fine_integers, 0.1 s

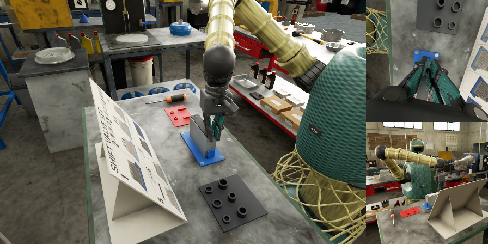R 644 17 121, -1 3 -100, 100 -3 -1, 9. Camera 876 511 554, -21 -78 -59, -97 26 1
64411,1675,12143,-22327,-21728,-212,931

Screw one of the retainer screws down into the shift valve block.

65045,1509,12124,-27160,-15508,-341,0
